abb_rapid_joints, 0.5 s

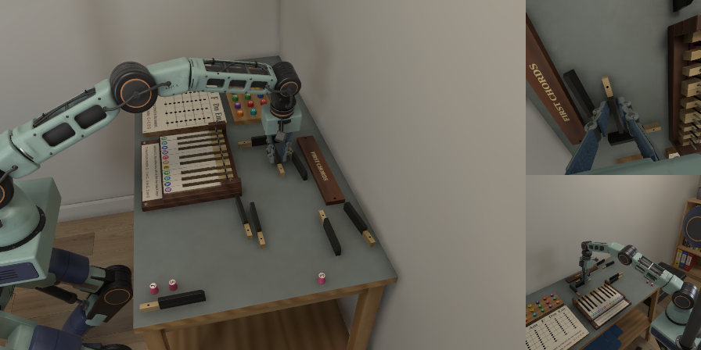R joints -15 64 -11 41 23 75 94, 703 186 37, 0 20 -98, -100 0 0, 23. Torso joints 222. Base. Camera 458 -790 839, 15 74 -66, 98 -21 -1
MoveAbsJ [-14.8,64.0,-11.5,41.0,22.7,74.7,93.8], vmax, fine, tool0;
g_MoveTo 22.5;
Set_torso [222.1];
Set_base [0.0,0.0,0.0];

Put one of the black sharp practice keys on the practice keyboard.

MoveAbsJ [-14.8,64.0,-11.5,41.2,22.7,74.4,93.6], vmax, fine, tool0;
g_MoveTo 0.0;
Set_base [0.0,0.1,0.0];
